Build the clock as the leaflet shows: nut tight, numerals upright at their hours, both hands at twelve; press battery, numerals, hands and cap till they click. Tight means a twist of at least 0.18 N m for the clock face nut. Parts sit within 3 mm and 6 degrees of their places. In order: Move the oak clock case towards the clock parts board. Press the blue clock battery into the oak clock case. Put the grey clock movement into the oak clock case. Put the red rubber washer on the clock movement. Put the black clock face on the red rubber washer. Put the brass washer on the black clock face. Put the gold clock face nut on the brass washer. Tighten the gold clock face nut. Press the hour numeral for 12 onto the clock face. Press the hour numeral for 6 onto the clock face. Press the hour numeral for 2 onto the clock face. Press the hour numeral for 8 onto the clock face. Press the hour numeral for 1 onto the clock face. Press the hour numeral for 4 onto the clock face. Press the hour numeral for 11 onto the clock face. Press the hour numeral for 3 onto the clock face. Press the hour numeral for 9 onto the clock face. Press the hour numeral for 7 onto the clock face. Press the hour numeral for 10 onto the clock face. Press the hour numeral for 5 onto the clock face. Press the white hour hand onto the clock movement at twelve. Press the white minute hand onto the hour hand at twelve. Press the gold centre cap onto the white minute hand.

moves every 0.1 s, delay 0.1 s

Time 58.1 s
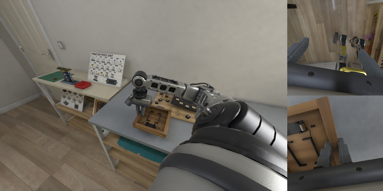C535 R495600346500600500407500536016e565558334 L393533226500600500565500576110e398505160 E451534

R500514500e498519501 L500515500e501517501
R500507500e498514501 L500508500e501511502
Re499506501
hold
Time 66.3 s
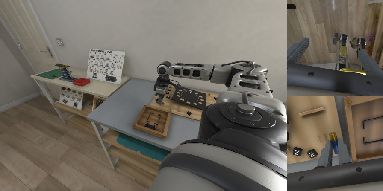C535 R524594364500600501463501407014e585534325 L393531226500600500565500576110e398505161 E451534

R474496441
R474498442
R478501449
R483504459499501500500
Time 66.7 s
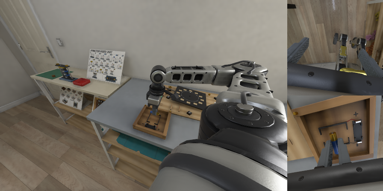C535 R514592342500600501463502407014e584534326 L393531226500600500565500576110e398505161 E451534

R488507473
R492509484
R496507492
hold
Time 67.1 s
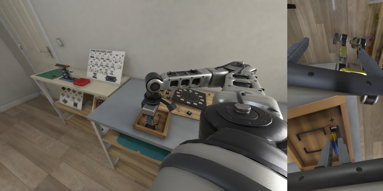C535 R508595328501600501462501407014e580535329 L393531227500600500565500576110e398505161 E451534

hold
hold
R500506500
R500512500
R500513500
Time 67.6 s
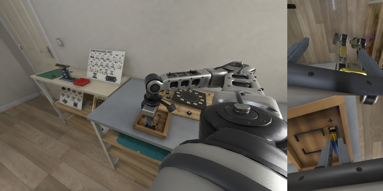C535 R508597328501600501462501407014e580535329 L393531227500600500565500576110e398505161 E451534

R500511500
R500509500
R500508500500499500500
R500507500
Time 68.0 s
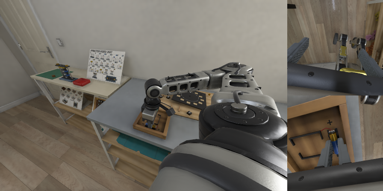C535 R508601328500600501462501407014e579536330 L393531227500600500565500576110e398505161 E451534

R500504500500500500500
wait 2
R500502500
R500500500
hold
R500499500
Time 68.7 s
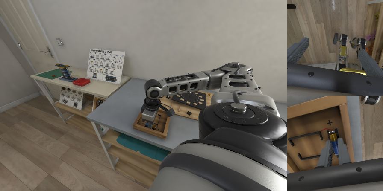C535 R508602328500600501463501407014e579536330 L393531226500600500565500576110e398505161 E451534

hold
hold
R500499500500500500514
R500499500500500500503
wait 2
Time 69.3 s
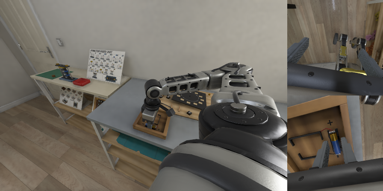C535 R508602328500600501463501407027e579536330 L393531226500600500565500576110e398505161 E451534

hold
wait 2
R500491500
R503481500
R520477503499501499500
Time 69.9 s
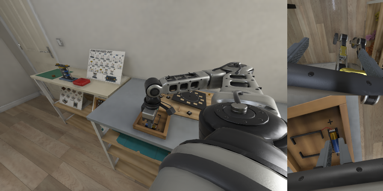C535 R508599328500600501463501407017e580536330 L393531226500600500565500576110e398505161 E451534

R539478506499501498540e535491468
R555485509499501498540e542492453
R564492510498502497540e542493444
R568495510498502497519
